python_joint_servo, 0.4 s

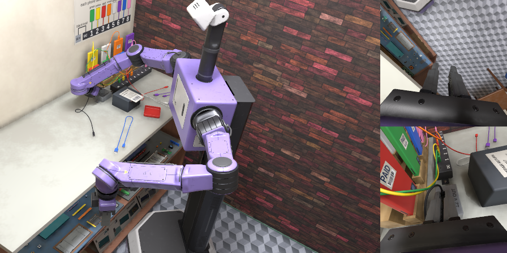R joints 65 56 81 66 1 142 94, 397 -575 56, -60 -63 -49, -73 69 0, 9. L joints 150 74 20 107 -52 -91 50, 450 420 199, 0 0 -100, 0 100 0, 24. Torso joints 824. Base. Camera 549 1213 1215, -30 -75 -59, -95 24 18
right.servo_j([1.141, 0.975, 1.420, 1.147, 0.023, 2.470, 1.634])
right.gripper.move(0.009)
left.servo_j([2.621, 1.286, 0.351, 1.875, -0.915, -1.580, 0.869])
left.gripper.move(0.024)
torso.move(0.824)
base.move(0.000, 0.000, 0.000)

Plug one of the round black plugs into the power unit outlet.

right.servo_j([1.140, 0.977, 1.422, 1.150, 0.023, 2.469, 1.637])
right.gripper.move(0.019)
left.servo_j([2.621, 1.286, 0.351, 1.875, -0.916, -1.579, 0.869])
